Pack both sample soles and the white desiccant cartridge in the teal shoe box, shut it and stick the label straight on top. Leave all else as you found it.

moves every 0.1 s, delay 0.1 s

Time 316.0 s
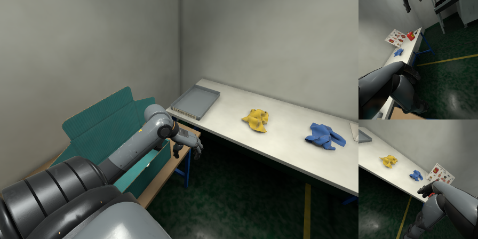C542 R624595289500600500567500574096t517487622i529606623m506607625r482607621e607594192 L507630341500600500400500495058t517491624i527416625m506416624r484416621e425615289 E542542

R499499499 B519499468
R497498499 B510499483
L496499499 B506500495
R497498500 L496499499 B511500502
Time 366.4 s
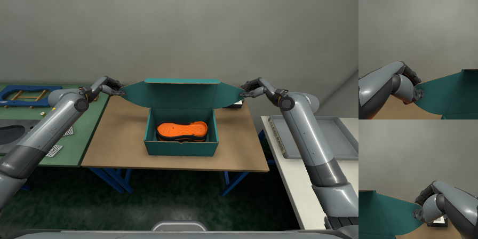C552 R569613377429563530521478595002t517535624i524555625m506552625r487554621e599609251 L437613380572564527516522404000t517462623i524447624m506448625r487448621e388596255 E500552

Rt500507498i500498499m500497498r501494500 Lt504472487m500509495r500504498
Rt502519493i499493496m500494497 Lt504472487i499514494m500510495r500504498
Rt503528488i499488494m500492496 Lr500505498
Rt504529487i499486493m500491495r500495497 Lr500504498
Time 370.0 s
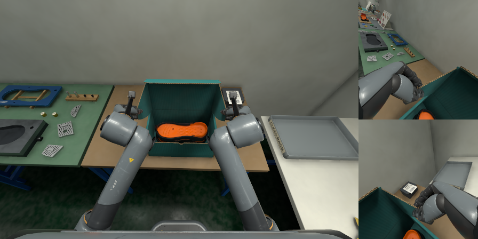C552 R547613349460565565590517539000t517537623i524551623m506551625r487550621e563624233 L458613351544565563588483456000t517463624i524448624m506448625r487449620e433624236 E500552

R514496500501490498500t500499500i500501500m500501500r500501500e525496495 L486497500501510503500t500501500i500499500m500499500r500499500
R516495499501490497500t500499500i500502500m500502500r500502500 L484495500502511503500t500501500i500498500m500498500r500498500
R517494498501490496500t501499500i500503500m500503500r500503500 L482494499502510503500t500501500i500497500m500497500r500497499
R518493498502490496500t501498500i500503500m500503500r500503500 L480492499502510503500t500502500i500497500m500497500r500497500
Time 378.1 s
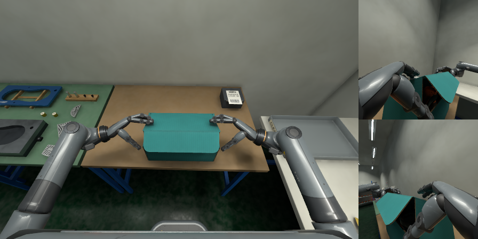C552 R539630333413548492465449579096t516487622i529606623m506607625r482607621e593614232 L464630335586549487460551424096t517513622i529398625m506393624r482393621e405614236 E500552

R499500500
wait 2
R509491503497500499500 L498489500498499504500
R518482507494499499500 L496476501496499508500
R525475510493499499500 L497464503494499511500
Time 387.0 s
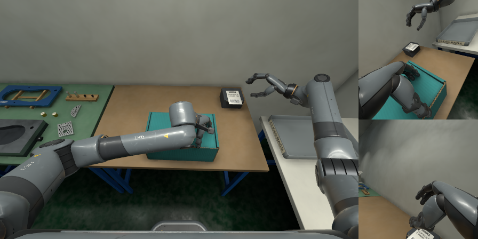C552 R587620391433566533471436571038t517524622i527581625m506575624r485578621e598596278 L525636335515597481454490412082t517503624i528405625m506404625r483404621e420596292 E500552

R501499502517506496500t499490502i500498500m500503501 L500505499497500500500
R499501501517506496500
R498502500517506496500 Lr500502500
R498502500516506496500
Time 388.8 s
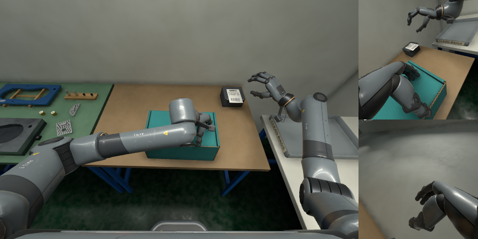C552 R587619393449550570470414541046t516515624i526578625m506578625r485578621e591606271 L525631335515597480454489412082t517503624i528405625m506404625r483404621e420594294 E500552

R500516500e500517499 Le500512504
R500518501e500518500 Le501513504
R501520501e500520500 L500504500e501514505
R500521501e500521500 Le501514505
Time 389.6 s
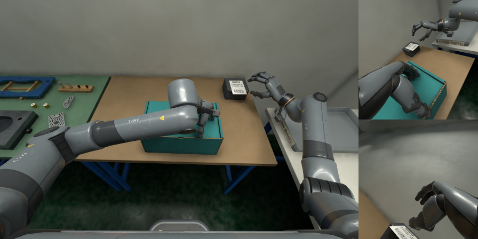C552 R587619393449550570470414541046t516515624i526578625m506578625r485578621e591607271 L525615335515597480454489412082t517503624i528405625m506404625r483404621e420588298 E500552

R501522500e499521500 Le502514505
R500521501e500521500 Le502514505
R500520501e501520499 Le502514505
R500518501e500518499 Le502513504
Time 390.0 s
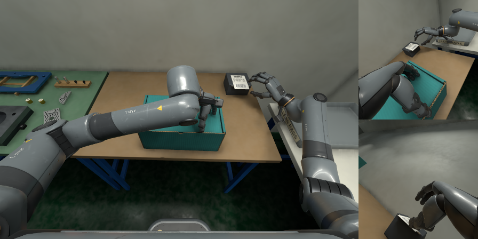C552 R587619393449550570470414541046t516515624i526578625m506578625r485578621e591607271 L525606335515597480454489412082t517503624i528405625m506404625r483404621e421585301 E500552

R500515500e500516499 Le502511503
R500513500e500513499 Le502509503
R500511501e500511500 L500505499e502508502
R500509501e500508500 Lr500502501e501507501
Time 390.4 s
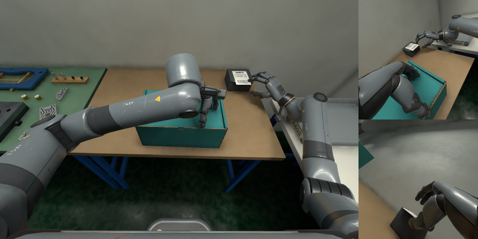C552 R587619393449550569470414541046t516515624i526578625m506578625r485578621e591607270 L525600335515597480454489412082t517503624i528405625m506404625r483404621e422582302 E500552

R500506501e500505500
R501504500
hold
Lr500502500
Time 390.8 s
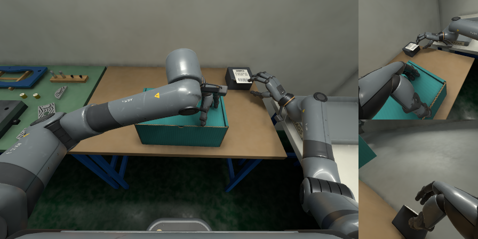C552 R587619393449550570470414540046t516515624i526578625m506578625r485578621e591607271 L525599335515597480454489412082t517503624i528405625m506404625r483404621e422582303 E500552

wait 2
R497502509t500503500i500499500m500499500r500498500 L499493500
R495504518500501500500t500507500i499493500m500493500r501493500 L497483501498501500500
R494504522i499489500m500489500r501489500 L486479506499504501500r500501500
R494504521t500506500i499493500m500495500r501494500 L472484510500507502500r500499500
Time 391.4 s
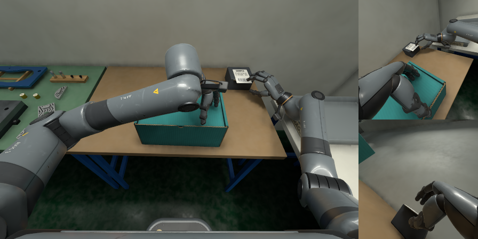C552 R586620398449550570471413541039t516519624i526575625m506574625r485574621e589604277 L523594335514597479452488413082t517503624i528405625m506404625r483406621e421579303 E500552

R494502518t500506500i500495500m500495500r500495500 L459491513501509504500
R495502514t500502499i500499500m500499500 L452497515501511505500r500498500
R497501508t501506498i500496499m500497499 L449500517501512505500
Rt500502500i500499500m500499500 L450500518502513505500
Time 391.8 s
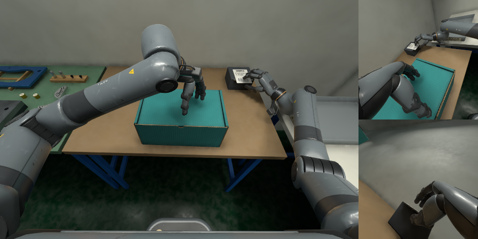C552 R584621405449550570471413541027t517525624i525568625m506568625r486568621e587599284 L505591341505598479441486420082t517503624i528405625m506404625r483404621e409576299 E500552

Rt500505499i500497499 L450500517502513505500
R501500500t500507499i500496500m500498500 L450499516501512505500
Rt500499500i500501500m500499500 L451500515501512505500
Ri500502501 L455500515501511504500
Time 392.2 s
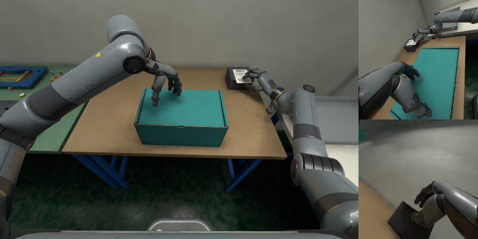C552 R584621405449550570471413541018t517531622i525564624m506567624r486567621e587599284 L483591348495598481428483432082t517503624i528405625m506404625r483404621e398573292 E500552

Rm500501500 L465500512501508504500
L476500508501506503500
L488500504
hold
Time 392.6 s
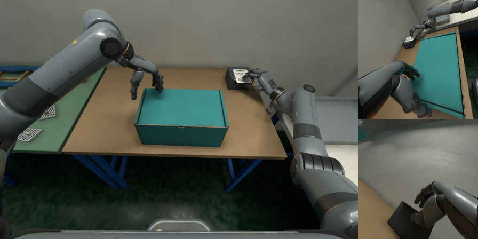C552 R584621405449550570471414541024t517527623i525567625m506567624r486567621e587599284 L470591353489598484422481441082t517503624i528405625m506404625r483404621e394571289 E500552

hold
hold
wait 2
L501501499
hold
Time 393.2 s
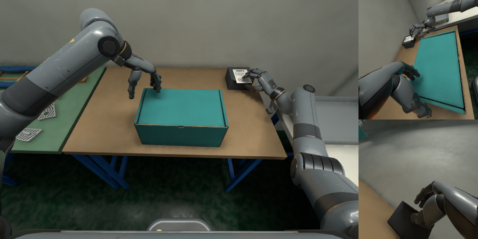C552 R584621405449550570471414541024t517527623i525567625m506567624r486567621e587599284 L470591353489598484422481441082t517503624i528405625m506404625r483404621e394571289 E500552

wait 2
Rt505502501i500498500m500503499r500503500 L500500500
Rt506509499i500495499
Rt506510498m500503500
Rt504510498i500495499m500504501r500503500
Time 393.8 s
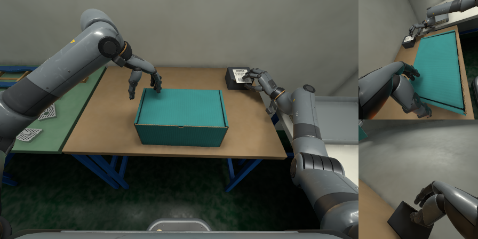C552 R584621405449550570471414541019t521531623i525564625m506570624r485570621e587599284 L470591353489598484422481441082t517503624i528405625m506404625r483404621e394571289 E500552

Rt502509498i500495499m500504501r500503500
Rt501508498i500495499r500503500
Rt501508497i500495498m500503500r500503500
Rt501508497i500495498m500503500r500503500
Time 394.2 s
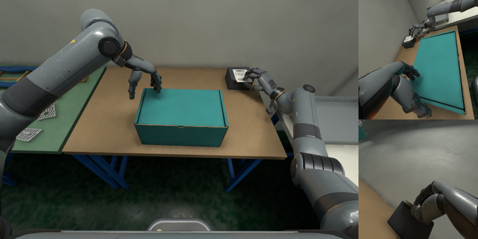C552 R584621405449550570471414541008t524541621i525559623m506573625r485573621e587599284 L470591353489598484422481441082t517503624i528405625m506404625r483404621e394571289 E500552

Rt502508497m500503500r500503500
Rt502508497m500504500r500503500
Rt502509497r500503500
Rt502509496m500504500r500503500
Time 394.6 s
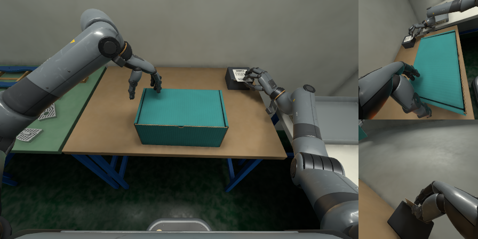C552 R584621405449550570471413541008t525544620i525559623m506578625r485577622e587599284 L470591353489598484422481441082t517503624i528405625m506404625r483404621e394571289 E500552

Rt502510496r500503500
Rt502511495r500503500e504498498
Re508497498
R500499499
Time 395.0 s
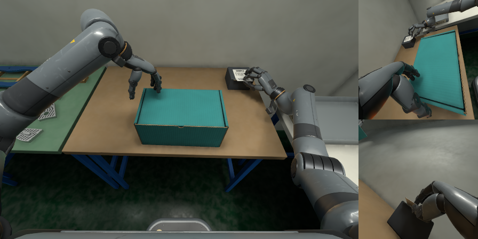C552 R584621405449550570471413541007t525547619i525560623m506581625r484580621e588599284 L470591353489598484422481441082t517503624i528405625m506404625r483404621e394571289 E500552

R500490498
R500478497
R500469494t501507497
R498466490500500501500t500506498e514504481
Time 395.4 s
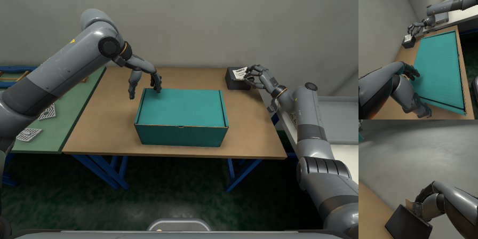C552 R584615404449550570471414541005t526549619i525560623m506581625r484581621e591600279 L470591353489598484422481441082t517503624i528405625m506404625r483404621e394571289 E500552

R495467480499501502500
R492469469498502504500t500507497
R489471460498503505500
R487472455498503506500
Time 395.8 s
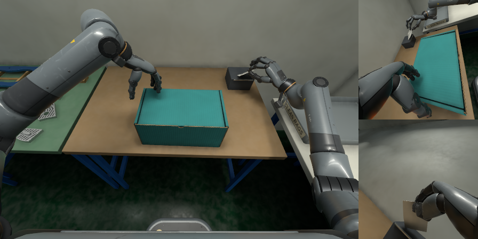C552 R582601394449550570475414544005t525549619i525561624m506581625r484581621e599604263 L470591353489598484422481441082t517503624i528405625m506404625r483404621e394571289 E500552

R486473454498503506500e522498448
R486473454498503507500e524490449
R484474454498503507500
R482474455497503506500e530466454
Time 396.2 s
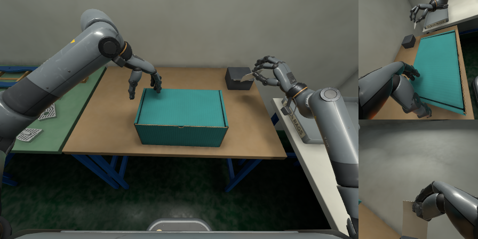C552 R575588372449548571487414549005t525549619i525561624m506581625r484581621e610600240 L470591353489598484422481441082t517503624i528405625m506404625r483404621e394571289 E500552

R476478462497503506500e539443465
R469484468498502506500e540423482
R461490475498502506500e531420501
R453496481497503506500e517436519
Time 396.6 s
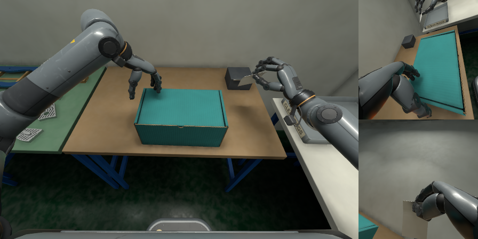C552 R564581359448546571495415552005t525549619i525561624m506581625r484581621e625570232 L470591353489598484422481441082t517503624i528405625m506404625r483404621e394571290 E500552

R449501487497503505500e508462528
R448503491497503504500e501489533
R447503492497503504500
R446504492497502504500
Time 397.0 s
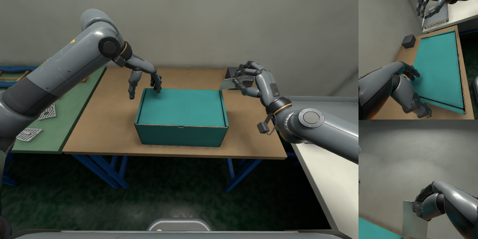C552 R542582354448545572504417555005t525549619i525561624m506581625r484581621e627563245 L470591353489598484422481441082t517503624i528405625m506404625r483404621e395571289 E500552

R446503491498502504500
R446503491498502505500
R446504491497502504500
R448504492497502504500
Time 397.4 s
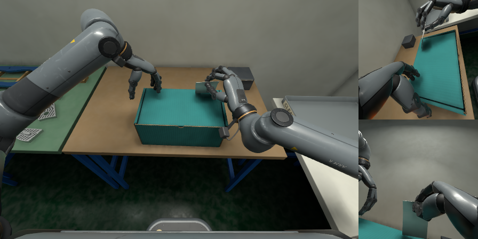C552 R519583350448544573512419558005t525549619i525561624m506581625r484581621e619581260 L470591353489598484422481441082t517503624i528405625m506404625r483404621e394571289 E500552

R459508491496501503500
R476515490494501502500
R490519489493500501500
R497520489491500501500
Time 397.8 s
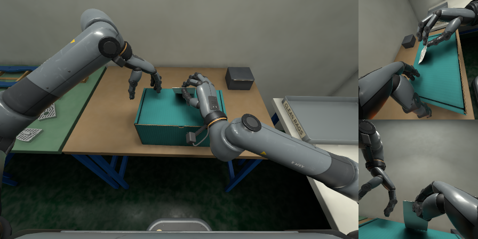C552 R505588346448547571517424563005t525549619i525561624m506581625r484581621e610591265 L470591353489598484422481441082t517503624i528405625m506404625r483404621e395571289 E500552

R500519491491500501500
R500517494493500501500e500503494
R500512496495500500500e500503495
R500505498
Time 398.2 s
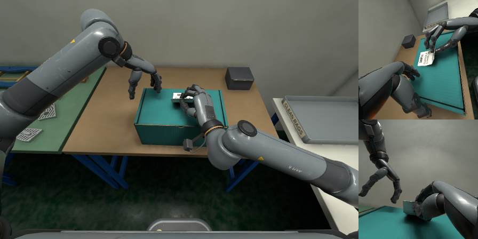C552 R504597343447554565518432571005t525549619i525561624m506581625r484581621e610593263 L470591353489598484422481441082t517503624i528405625m506404625r483404621e394571289 E500552

hold
R500500500
hold
L500500500
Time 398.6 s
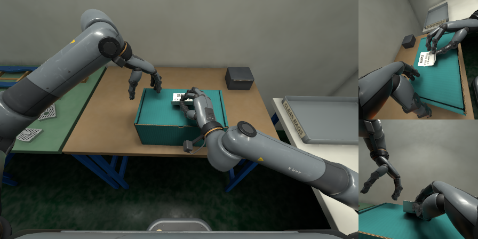C552 R504597342447555564518433572005t525549619i525561624m506581625r484581621e610593263 L470591353489598484422481441082t517503624i528405625m506404625r483404621e394571289 E500552

R500500500
Re500496497 Le500496499
R500501500e499493495 Le499493498
Re499492494 L500501500e499492497
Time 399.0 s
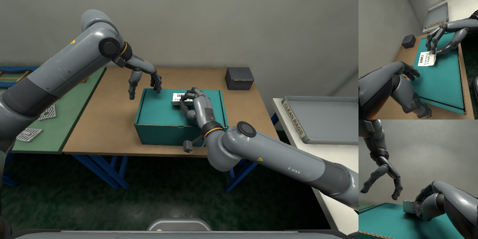C552 R504599342447555564518433572005t525549619i525561624m506581625r484581621e610593262 L470593353489598484422481441082t517503624i528405625m506404625r483404621e394571289 E500552

Re498492494 Le499492497
Re498491493 Le499490496
Re497489492 Le499489496
Re497488492 Le500488495
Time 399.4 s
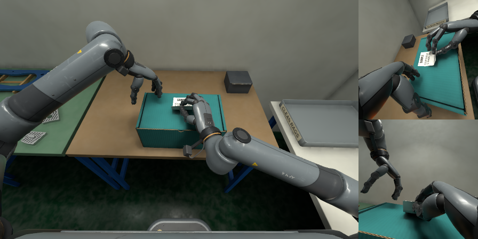C552 R504605342447555564517433572005t525549619i525561624m506581625r484581621e609595260 L470599353489598483422481441082t517503624i528405625m506404625r483404621e394573287 E500552

R500500500e496487492 L500500499e500487495
Re496487491 Le500487495
Re496487492 Le500487495
Re496487492 Le500487496
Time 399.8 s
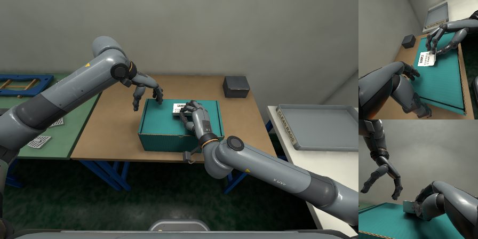C552 R504616342447555564517433572005t525549619i525561624m506581625r484581621e607600256 L470610353489598484422481441082t517503624i528405625m506404625r483404621e394578285 E500552

R500500500e495487492 Le501487496
Re495487493 Le501487496
Re496488494 Le501488497
R500500500e496490495 Le501490497
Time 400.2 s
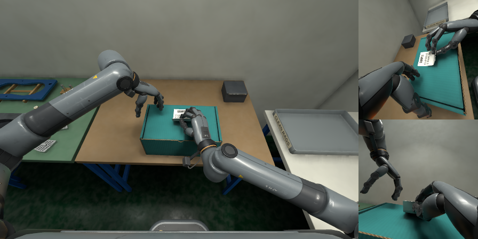C552 R504623342447555564517433572005t525549619i525561624m506581625r484581621e605602253 L470617353489598484422481441082t517503624i528405625m506404625r483404621e394580284 E500552

Re496491496 Le501491498
R500499500e497492496 L500499500e501492498
Re498494497 Le501494499
hold
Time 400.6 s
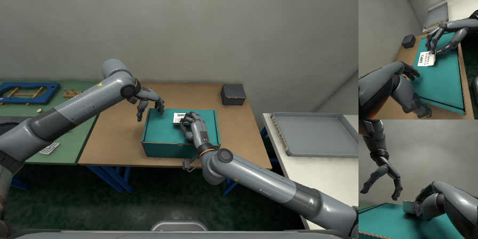C552 R504629342447555564517433572005t525549619i525561624m506581625r484581621e604604252 L470623353489598484422481441082t517503624i528405625m506404625r483404621e394582283 E500552

hold
hold
hold
R501499500500499503500 L513500499t500499500i500502500m500502500r500502500
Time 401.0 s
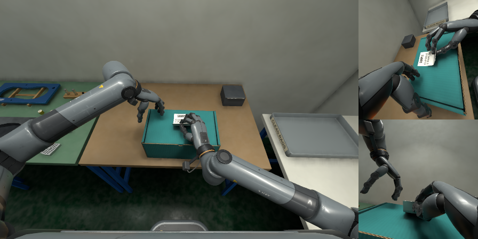C552 R504629342447556564517433572005t525549619i525561624m506581625r484581621e603605252 L470624353489598484422481441082t517503624i528405625m506404625r483404621e394583283 E500552

R502500500500498505500 L528501499i500501500m500500499r500503500
R502501500500499504500 L542503499501501500500t500495501i500503501m500501500
L551503500t500498500i500501500m500502500
L552503499501501500500t500498500i500502500m500502500
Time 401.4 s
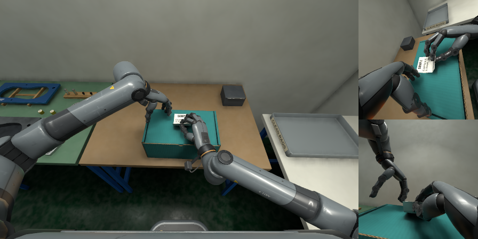C552 R504629342444553563519434572005t525549619i525561624m506581625r484581621e604605250 L483625352489598484421481441078t517500624i528406625m506404624r483406621e404586289 E500552

L547504499t500495500i500503500m500502500
L533506499t500502500i500499500m500501500
L520508499t500498500i500501500m500502500
L509510500501500499500t500502499i500499499m500501500
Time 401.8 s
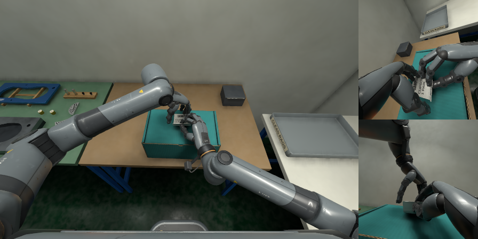C552 R504630342444553564520434572005t525549619i525561624m506581625r484581621e603605250 L501627352488598485421481441075t517499624i528408625m506407625r483407621e414588295 E500552

L502512499t500501499
L495510500i500499500m500499500
L490506500
L485504501
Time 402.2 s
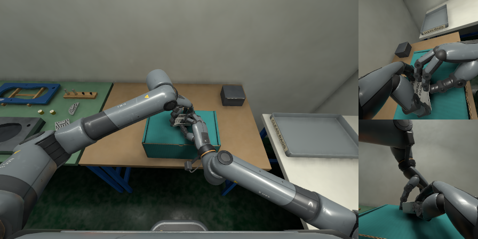C552 R504629343444553564520434572005t525549619i525561624m506581625r484581621e604605250 L501631352489598486421483441076t517499623i528407625m506407624r483407621e413590293 E500552

R500500500 L482503501
L481503501
L482503501m500501501
L483503500
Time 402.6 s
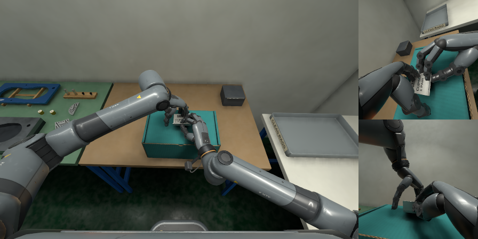C552 R505629342444553564520434572005t525549619i525561624m506581625r484581621e604605250 L494631353490599486420484442077t517500623i528407625m506406624r483407621e408589291 E500552

L486503499
L496503497m500502501
L506503495
L513503493m500502501
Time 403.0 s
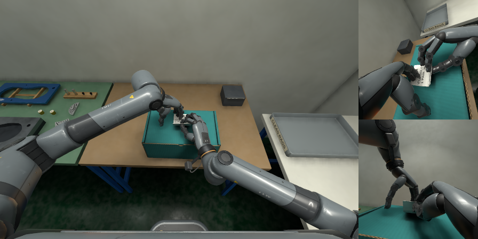C552 R505629342444553564520434572005t525549619i525561624m506581625r484581621e604605250 L491631352490599486421484441076t517500623i528407625m506407624r483407621e407589290 E500552

L514503492
hold
L503503498m500497501
L501503499m500496500
